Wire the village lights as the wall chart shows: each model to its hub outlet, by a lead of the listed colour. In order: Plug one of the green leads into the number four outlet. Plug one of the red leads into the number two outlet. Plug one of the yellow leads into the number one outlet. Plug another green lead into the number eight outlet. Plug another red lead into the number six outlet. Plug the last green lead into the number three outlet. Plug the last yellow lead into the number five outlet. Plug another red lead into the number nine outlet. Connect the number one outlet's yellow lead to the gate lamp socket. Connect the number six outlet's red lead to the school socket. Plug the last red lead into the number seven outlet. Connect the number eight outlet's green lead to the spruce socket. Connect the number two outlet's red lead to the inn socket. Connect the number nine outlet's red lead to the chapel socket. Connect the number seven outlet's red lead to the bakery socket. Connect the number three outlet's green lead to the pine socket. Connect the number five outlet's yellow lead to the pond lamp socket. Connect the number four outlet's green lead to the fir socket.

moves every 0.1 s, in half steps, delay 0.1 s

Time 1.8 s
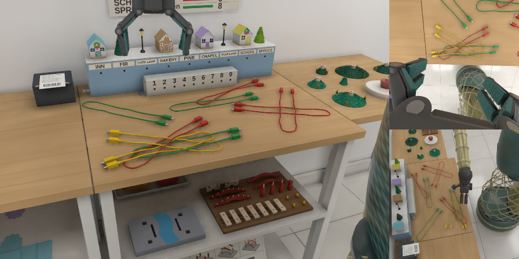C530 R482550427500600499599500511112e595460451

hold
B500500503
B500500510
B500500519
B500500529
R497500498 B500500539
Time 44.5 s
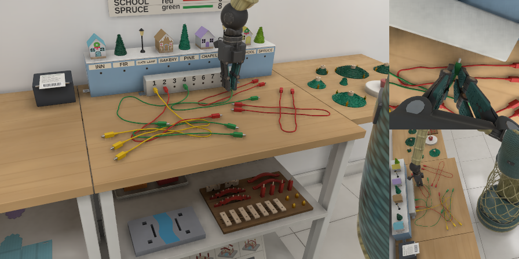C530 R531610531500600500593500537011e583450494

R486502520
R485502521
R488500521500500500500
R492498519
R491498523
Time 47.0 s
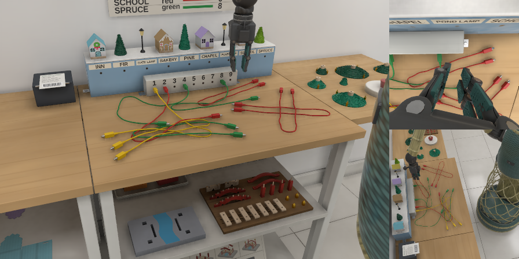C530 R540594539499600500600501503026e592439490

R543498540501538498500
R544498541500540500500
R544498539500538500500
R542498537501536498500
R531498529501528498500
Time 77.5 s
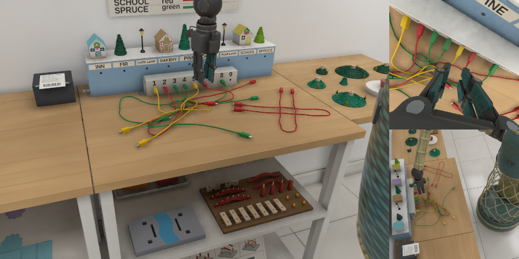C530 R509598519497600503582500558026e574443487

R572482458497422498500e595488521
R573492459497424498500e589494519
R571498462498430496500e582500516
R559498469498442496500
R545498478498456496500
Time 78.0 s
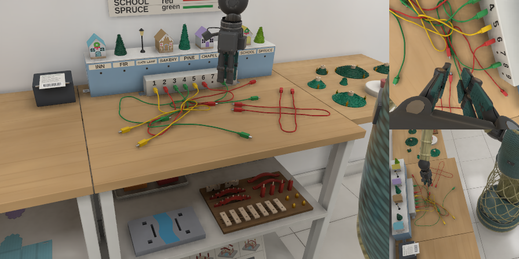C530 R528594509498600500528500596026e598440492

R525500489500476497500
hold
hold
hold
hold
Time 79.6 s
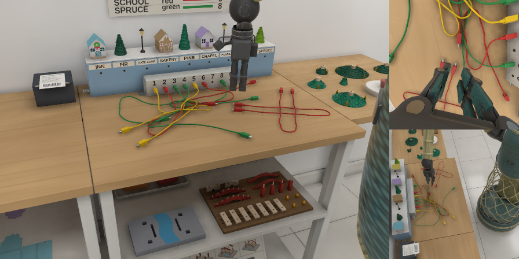C530 R537601506500600500512500599026e603443494

R521556495500498500500
R512544496
R506532499
R503516500
hold
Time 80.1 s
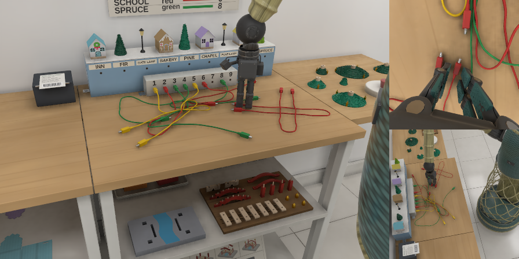C530 R542615506500600499511501599026e596449497

hold
R498500499500500500474
hold
hold
hold
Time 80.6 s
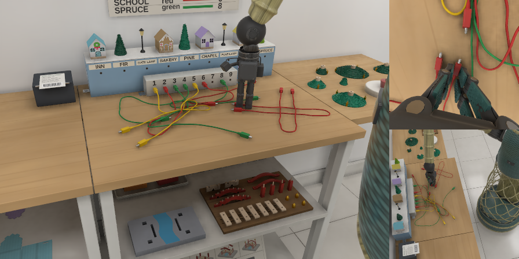C530 R542615506500600500511500599011e595449497

R501496498
R500480500500504500500e518490498
R499464502500510500500e527480493
R500452507500526500500e525468486
R501448513500544500500e519464480
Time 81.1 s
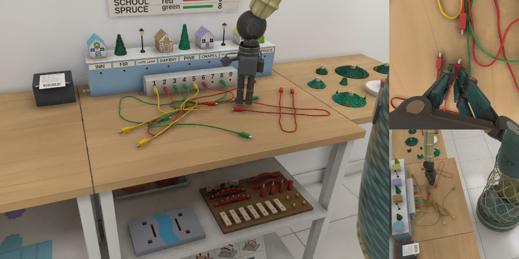C530 R542610506500600500517501599011e598447496

R500448532501560498500e518466481
R503454551501572498500
R502472570500578500500
R500496576500578500500
R496516568501570498500
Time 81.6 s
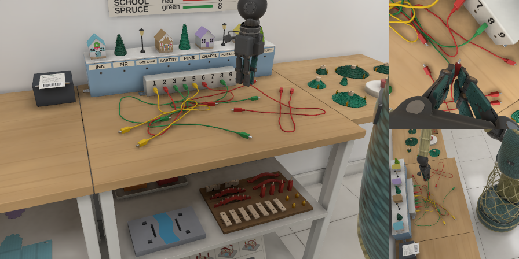C530 R542599519499600500571501570011e602440492

R493526554501558498500e467524511
R493530541503538500500
R493532534502522501500
R491530526
R490526520
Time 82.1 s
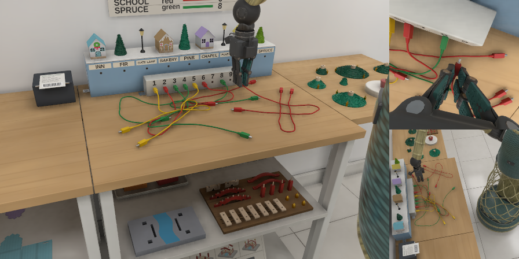C530 R541607532500600499593500537011e595447496

R495516511
hold
hold
hold
hold
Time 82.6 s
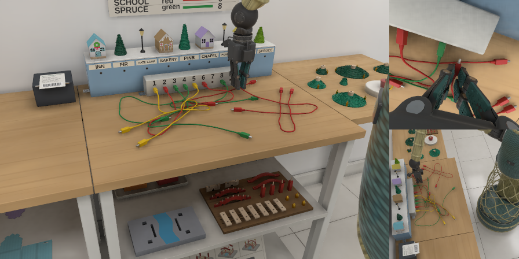C530 R540610534500600500593500537011e594451498

R494500505500502500500
R489500509
R489500512
R494500513
R496500517
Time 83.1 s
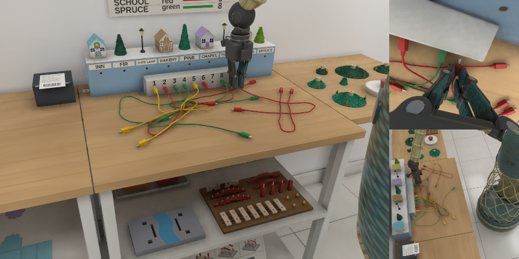C530 R538610537500600500593500537011e593452498

R493500517
R490500517
R489500522
R492500519
hold
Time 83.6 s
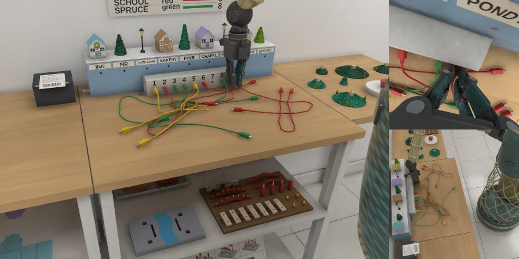C530 R536610541500600499593500536011e593455500

R497500500
R500500497
R501500496
hold
hold
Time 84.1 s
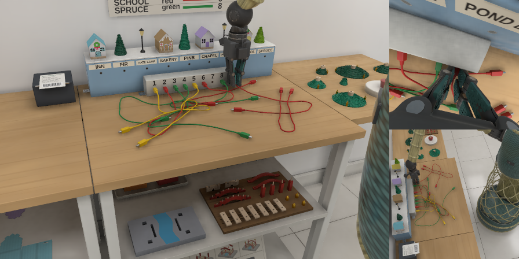C530 R536610541499600500593500536011e593454499

R498500496498500499515
hold
hold
R501498498
R505484493e511488495
R506462482e518468486
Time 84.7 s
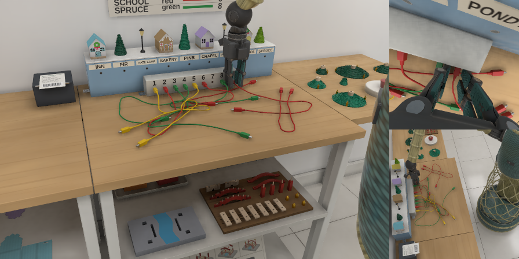C530 R536610541500600499593500536026e593454499

R500442466502492501500e519452477
R487432449500478500500e515446472
R468442438501466498500e504456473
R445460432501456498500e485472480
R428480429498452499500
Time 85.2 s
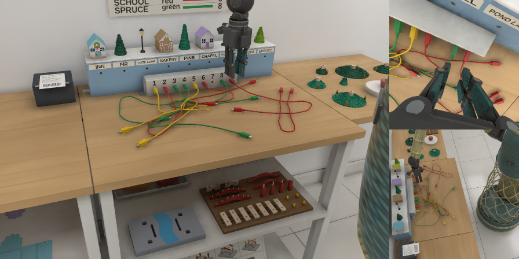C530 R534597530499600500587500549026e597443494

R418492429498450499500
R416498428500452500500
R416498428499452502500e451508492
R416496428499450502500e456514496
R416498428499450502500e451514492
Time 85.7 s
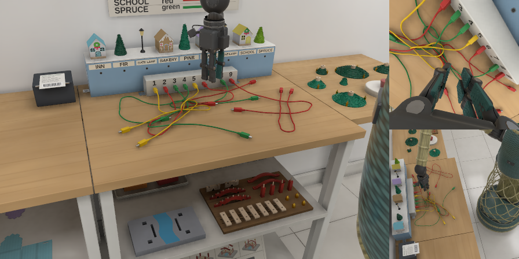C530 R512594511500600500556500583026e584441489

R415498427499452502500e447516489
R413498429500452500500e447518489
R416498428500450500500
R415498430499452502500
R417498431499452502500
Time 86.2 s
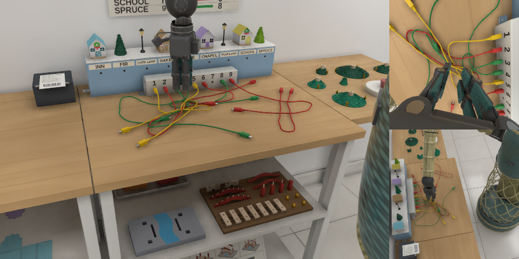C530 R489594491500600501512499599026e569445486

R416498428499452502500e445526488
R416498428499452502500
R417498431499452502500
R417500431500452500500
R420500433500454500500e445532481
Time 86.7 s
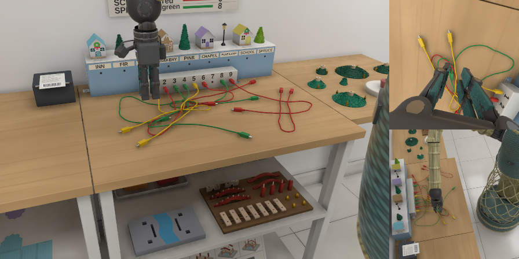C530 R467593472500600500468500595026e553451481

R430498440499458502500
R442498451499466502500
R462498468499478502500
R483500483500490500500
R498500496
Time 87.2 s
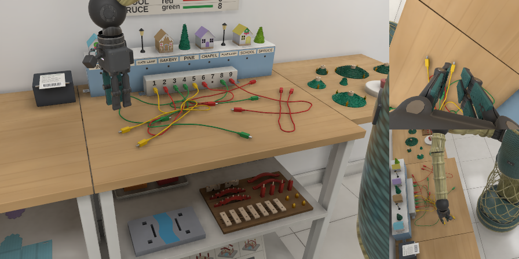C530 R450593457500600500437500578026e540458476

hold
hold
hold
hold
R502500501
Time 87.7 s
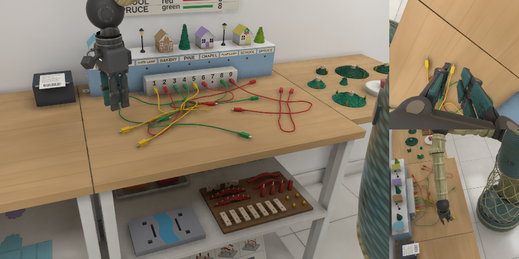C530 R449593457500600500436500577026e540458475

R503500502
hold
hold
hold
R508516506
R515536513500498500500
